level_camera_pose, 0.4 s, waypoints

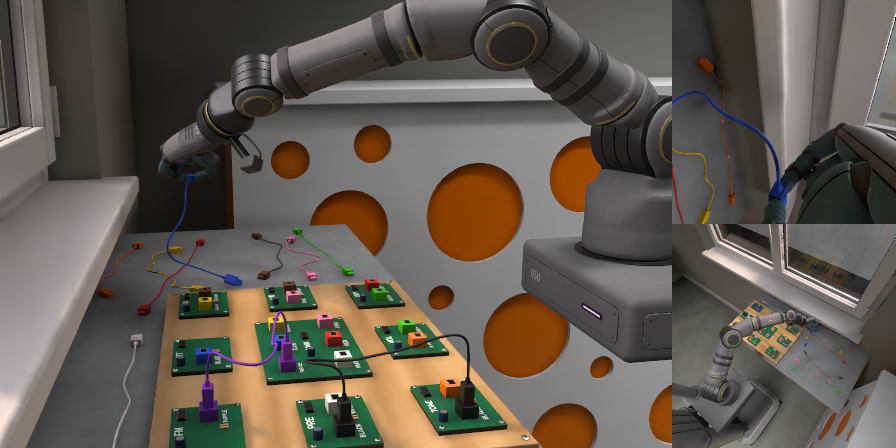R -213 174 1081, -4 68 73, -100 1 -7, 3, tips 15 27 90, 15 49 92, 6 38 54. Base. Camera 1133, 0 22 98, 100 1 0
R447543520496568573400501493003t500500500i500500500m500500500 B500500500

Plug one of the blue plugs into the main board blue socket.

R449544514496569572400500494000t501503499i501496498m500500499
